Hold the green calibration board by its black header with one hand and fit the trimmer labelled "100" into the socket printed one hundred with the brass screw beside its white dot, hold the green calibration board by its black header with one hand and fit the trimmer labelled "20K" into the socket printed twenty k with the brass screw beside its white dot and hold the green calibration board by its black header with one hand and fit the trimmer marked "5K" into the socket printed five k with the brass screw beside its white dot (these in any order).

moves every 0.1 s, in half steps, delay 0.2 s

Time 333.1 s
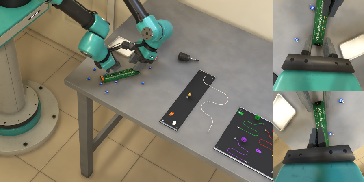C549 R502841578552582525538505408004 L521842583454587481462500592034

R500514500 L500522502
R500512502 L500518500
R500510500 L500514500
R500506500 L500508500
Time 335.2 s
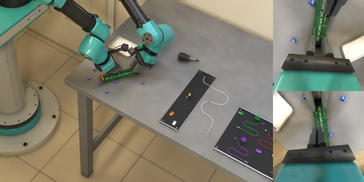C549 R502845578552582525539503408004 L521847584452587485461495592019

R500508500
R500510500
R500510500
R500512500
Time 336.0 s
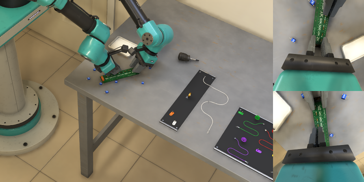C549 R502847578552582525538503408004 L521847584453587484461495592019

hold
hold
hold
hold
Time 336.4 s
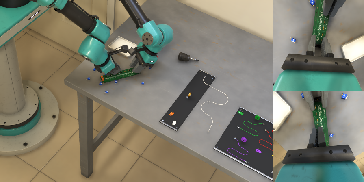C549 R502847578552582525538503408004 L521847584452587485461495592019

hold
hold
R500498500
hold
hold
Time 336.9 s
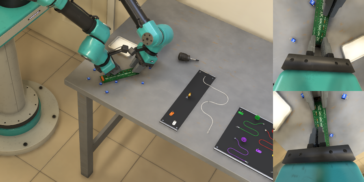C549 R502847578552582525538504408004 L521847584452587485461495592019

hold
R500500500500500500511 L500500500500500500513
hold
hold
hold
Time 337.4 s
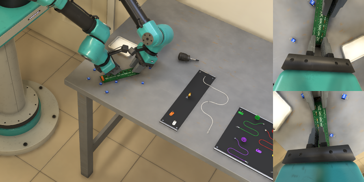C549 R502847578552582525539503408015 L521847584452586485461495592032

hold
hold
R500476500 L500486500
R496454501 L502474498
R489456505494496510500 L504468489503492497500
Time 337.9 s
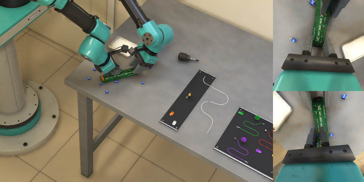C549 R502845578552582525538504408015 L521846584452586485461495592032

R483476506484492520500 L506474482507484494488
R481482504478490521500 L509480477510476490500
R482490502474492522500 L512494473512468489500
R482492502471492519500 L511500469514464489500
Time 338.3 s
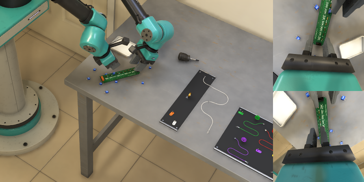C549 R499838579539590517544498410015 L523840579459590483448492585020

R481492504471492515500 L511502467515462486500
R480492503468494511500 L513502466515462486500
R482492502467494508500 L515502466515462486500
R482490502467494501500 L513502466515464486500
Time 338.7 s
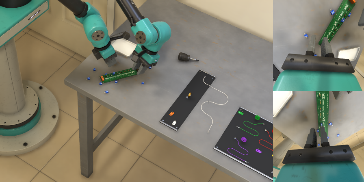C549 R495836579529596500549485414015 L525841573471594484428490569020

R482488502470492495500 L511502467513464487500
R484488504473490490500 L513504468513464487500
R486488503475490487500 L512506471515464486500
R489488505480488482500 L510512479515464486500
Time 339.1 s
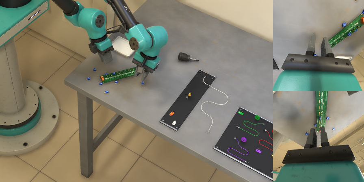C549 R491834580532593480553465423015 L528841566484598488411491545020

R489490505483484479500 L507516486513466487500
R489492507489484480500 L505522493512470489500
R491490506494486481500 L503524497510472490500
R495492505496488484500 L502520502508480492500
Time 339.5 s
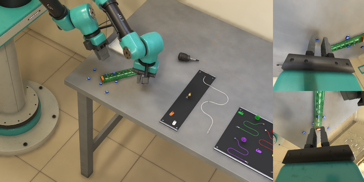C549 R488831581548583472554447435015 L530845563497600497402497517020

R495496503499490488500 L500514502507486494500
R497498503501494494500 L500508500503492497500
hold
hold
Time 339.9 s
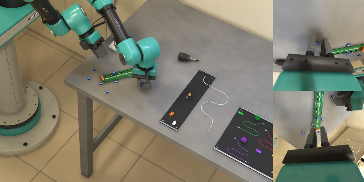C549 R487830582556579474554442438015 L530848563500600501400500508020

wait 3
L500502500
L500506502500502500500
L500510502
L500510500500502500500
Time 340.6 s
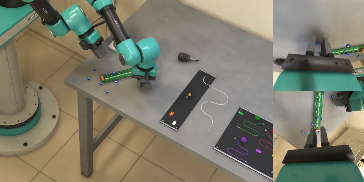C549 R487830582556579475554442438015 L530848563500600501400500508020

L500510500
L500510500
L500508500
L500506500
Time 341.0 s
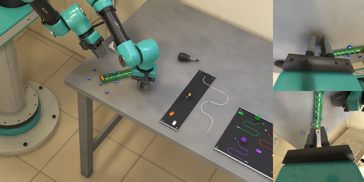C549 R487830582556579475554442438015 L530850563500600501400500509020

L500506500
L500506500
L500506500
L500500500
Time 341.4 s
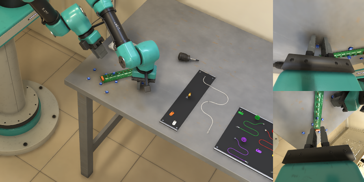C549 R487830582556579475554442438015 L530851563500600500400500509020

hold
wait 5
L498500502500500500486
hold
hold
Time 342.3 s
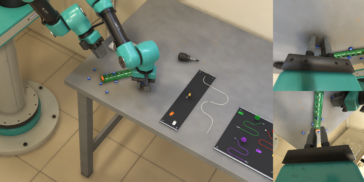C549 R487830582556579475554442438015 L530851563500600501400500509019

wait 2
L500500500500500500497
L500500500500500500497
L500500500500500500497
hold
L500496500
L500480500
R500500502498500500500 L496460501500498502500
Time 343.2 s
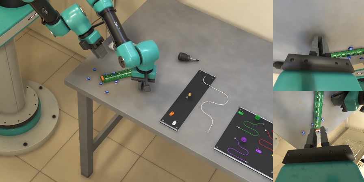C549 R487830582556579475554442438015 L530851563500600501400500509008

R508498508485496499500 L482450510503492512500
R517494519471492498500 L466450520505484521500
R525492529456488498500 L447458529508476533500
R533490538444484496500 L434462536509470541500
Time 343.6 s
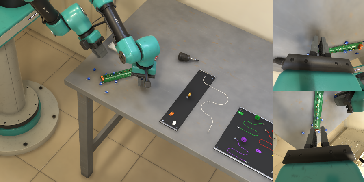C549 R488830583557577470555438444015 L527843565495600502400495505008

R535488537439484495500 L428466537512468544500
R534488533441484495500 L430466536512470544500
R534496521454488496500 L440468532509472541500
R532502507472494496500 L452474525507478531500
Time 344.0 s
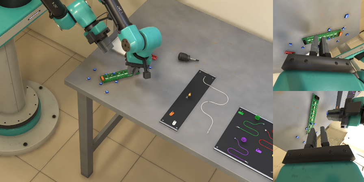C549 R496827592564555447557419486015 L511834573461592504409463479008

R527508492485496499500 L463480519505484523500
R517510484 L474488514504488518500
R508506488 L487494507
hold
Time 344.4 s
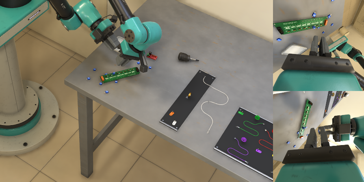C549 R502828591567547442557418499015 L503830577446584502420449467008

L500500500500500502500
hold
hold
hold
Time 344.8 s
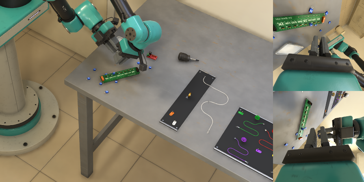C549 R502828590567547443557418499015 L502829578443582501422447465008

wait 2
R502510489
R504516481
R503514479
R503506485
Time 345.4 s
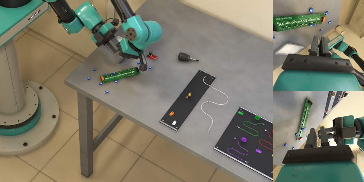C549 R503831588567547442557418498015 L502829578443582501422447465008

R502504489
R503502493
hold
hold
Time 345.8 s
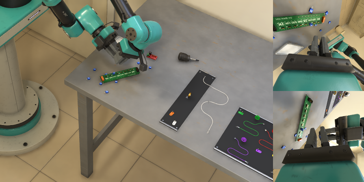C549 R503831586567547443557418498015 L502829578443582501422447465008

R500500500500500500485
hold
hold
hold
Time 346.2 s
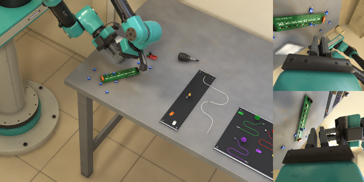C549 R503831586567547443557418498004 L502829578443582501422447465008

hold
hold
L500500500500500500511
hold
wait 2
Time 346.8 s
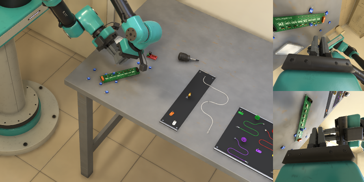C549 R503831586567547443557418498004 L502829578443582501422447465019

R495498505 L501500496
R489496513 L504502489
R480496513502506508500 L509504488496506499500
R474500504505520523500 L521506491489516496500
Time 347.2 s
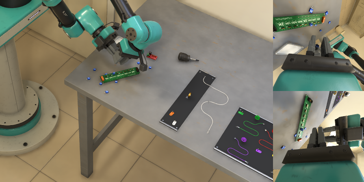C549 R502831586567547443557418498004 L503829577443582501422447465019

R469504499512530536500 L526506498483526496500
R467506497520532541500 L523506501476532495500
R465506498525532539500 L521506501472536494515
R461508501531530536500 L523508503472538494500
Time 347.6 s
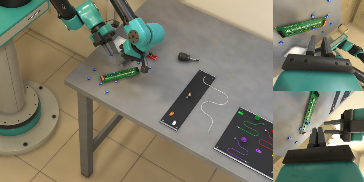C549 R496831587547562437570431484004 L507831576445584501417446482019

R461508501538528532500 L526510504470538495500
R469508497543526527500 L524510507472538494500
R479510497550524519500 L522510507472538494500
R489512496554522512500 L520512508472538494500
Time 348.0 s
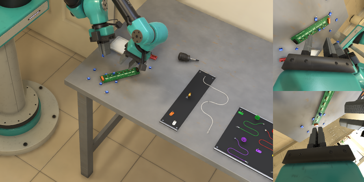C549 R488833586516585449578458454004 L512832576449586497415450518034

R500512492554520502500 L519514510472536494500
R513514487554520494500 L517516511472536494500
R521514483552520486500 L515516511472538494500
R527516482548522477500 L513518513472538494500
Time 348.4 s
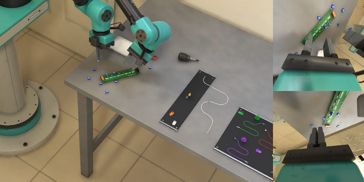C549 R487836585505599485570486431004 L516835578451587493423461551034

R530514479544524469500 L511520514472538494500
R532514476541528464500 L512520516472538494500
R530512477533528464500 L509518514474534494500
R524510480523526468500 L509514510476528495500
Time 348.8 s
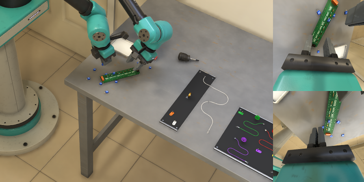C549 R493839581524595517556501417004 L519839581453587489441478578034

R519506483515520476500 L506512507483522498500
R514506489509516484500 L506508507487516499500
R509504494506510490500 L503504503493510497500
R503502497503504495500 L500502502498504498500
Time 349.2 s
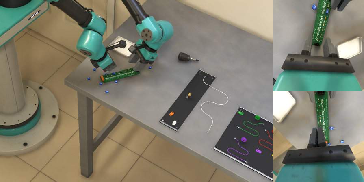C549 R498841577548584525541504409004 L521842583452587485458493590034

hold
hold
hold
hold
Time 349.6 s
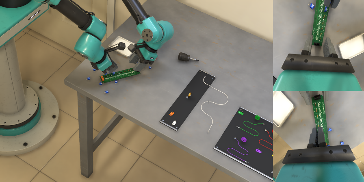C549 R499842576551582525538504408004 L521843584453587484460495592034

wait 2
R500504500 L502506500
R500508500 L502514500
R500512500 L500518500
R500510500 L500516500
R500508500 L500514500500502500500
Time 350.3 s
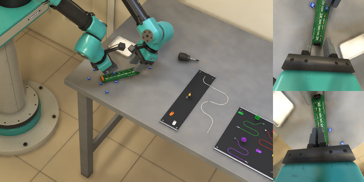C549 R499843576551582525538504408004 L521845584453587484460495592034

R500504500 L500508500
R500502500 L500504500
hold
L500502500500500500477
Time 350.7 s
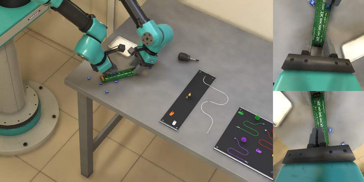C549 R499844576551582525538504408004 L521847584453587485461495592034

hold
hold
hold
hold
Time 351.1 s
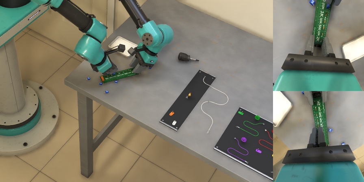C549 R499844576551582525538504408004 L521847584453587485461495592020

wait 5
R500502500
R500504500
R500504500
R500504500
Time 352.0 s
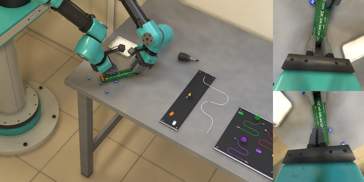C549 R499845576551582525538504408004 L521847584453587485461495592019

R500506500
R500506500
R498506500
R498508500
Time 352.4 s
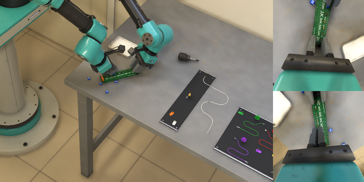C549 R499845576551582525538504408004 L521847584453587485461495592019

R500510500
R500512500
R500512502
R498512502500502500500
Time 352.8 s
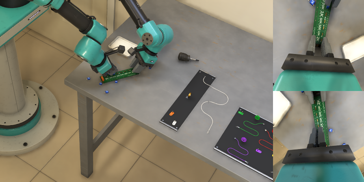C549 R499846576551582525538504408004 L521847584453587484461495592019

R498514502
hold
R500500500 L500500500
hold
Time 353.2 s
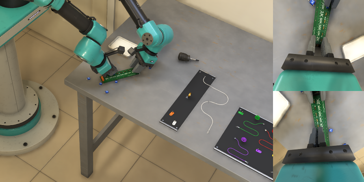C549 R499847576552582524538504407004 L521847584453587484461495592019

hold
hold
hold
hold
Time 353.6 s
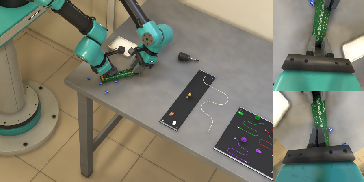C549 R499847576552582525538504407004 L521847584452587485461495592019

hold
R500498500
hold
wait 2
R500500500500500500511 L500500500500500500513
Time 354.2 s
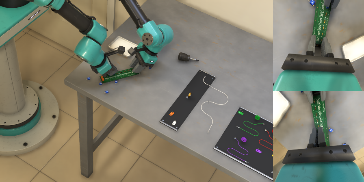C549 R499847576551582525538504407004 L521847584452587485461495592019

hold
hold
hold
hold
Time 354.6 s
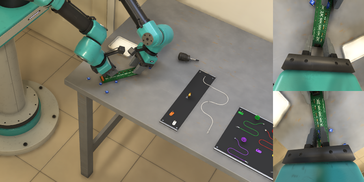C549 R499847576551582525538504407015 L521847584452587485461495592032

hold
R500476500 L500482500
R497456495502500502500 L495464495500500498500
R487454468509498504500 L479464478502498491500
R476466440516496509500 L460478460507496484488
R468478423521496510500 L449490448508496480500
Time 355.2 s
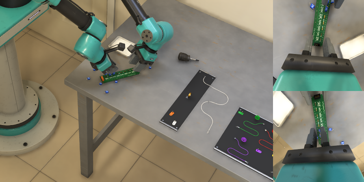C549 R497839572549582529538509408015 L518841580456589485460496592031

R466486415523496511500 L447498447508496480500
R463490410525496511500 L444502443509496477500
R464490414525496511500 L444502443509496477500
R464490414525496513500 L444500443507496478500
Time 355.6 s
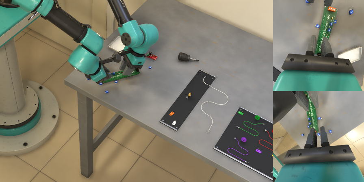C549 R490836556543580542539525412015 L508841570469595489457496590020

R465490411525494513500 L444502443507496478500
R463490410525494511500 L444500443509496477500
R467490417523496509500 L447504448510496479500
R471490427519496510500 L460516460508496482500
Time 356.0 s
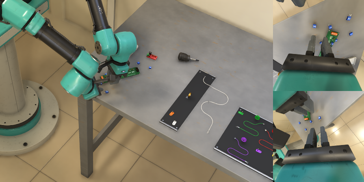C549 R482833537534574558539545420015 L495841558486599495454498589020

R476492440516498509500 L476528475506498482500
R482496457513498505500 L489530488503498487500
R487496472509498504500 L495526497503498493500
R495498487 L500514500501500496500
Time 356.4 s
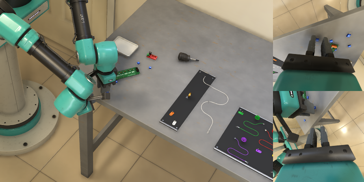C549 R476831522528567569538558428015 L489847551499600500451500587020

L500504500
hold
hold
hold
hold
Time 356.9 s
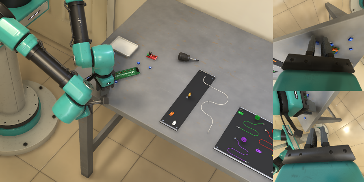C549 R476831521528567569538559428015 L489848551500600500452500588020

hold
L500502500
L500506500
L500508500
L500508500
L500508500
L500510500
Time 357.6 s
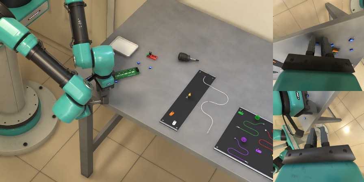C549 R476831521528567569538559428015 L489849551500600500452500588020

L500508500
L500506500
L500506500
L500506500
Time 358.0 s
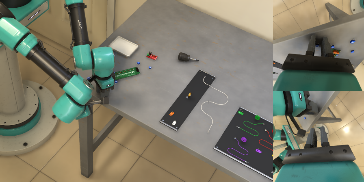C549 R476831521528567569538559428015 L489851551500600500452500588020

L500506500
L500506500
L500500500
hold
hold
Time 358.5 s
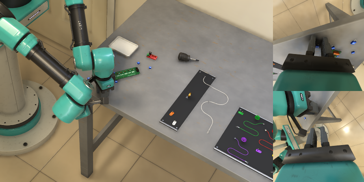C549 R476831521528567569538559428015 L489852551500600500452500588020

hold
hold
hold
hold
L500500500500500500486
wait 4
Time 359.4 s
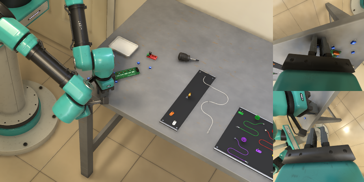C549 R476831521528567569538559428015 L489852551500600500452500588008

L500500500500500500497
L500500500500500500497
L500500500500500500497
hold
L500496500
L500476500
R503500503 L499456504500504500500
R513498520507498505500 L502450518501524496500
R523494540516498509500 L507454531500548490500
